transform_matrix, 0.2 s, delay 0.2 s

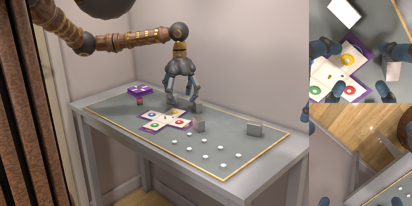R 483 -573 241, 0 0 -100, 0 100 0, 195, tips 0 -110 179, 109 0 179, 0 109 179, -109 0 179. L 655 160 85, 0 1 -100, 98 20 0, 91, tips 0 55 179, 56 0 179, 0 -55 179, -55 0 178. Camera -241 -773 598, 57 72 -39, 76 -64 -7
right matrix: -1.000 0.000 -0.002 0.483 0.000 1.000 0.002 -0.573 0.002 0.002 -1.000 0.241; gripper: 0.195; thumb: 0.000 -0.110 0.179; index: 0.109 0.000 0.179; middle: 0.000 0.109 0.179; ring: -0.109 0.000 0.179
left matrix: -0.196 0.981 -0.002 0.655 0.981 0.196 0.008 0.160 0.008 0.000 -1.000 0.085; gripper: 0.091; thumb: 0.000 0.055 0.179; index: 0.056 0.000 0.179; middle: 0.000 -0.055 0.179; ring: -0.055 0.000 0.178

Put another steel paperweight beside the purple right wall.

right matrix: -1.000 0.001 -0.002 0.482 0.001 1.000 0.002 -0.573 0.002 0.002 -1.000 0.242
left matrix: -0.435 0.900 0.000 0.669 0.900 0.435 -0.002 0.144 -0.002 -0.001 -1.000 0.093; index: 0.056 0.000 0.178; middle: 0.000 -0.056 0.179; ring: -0.056 0.000 0.178
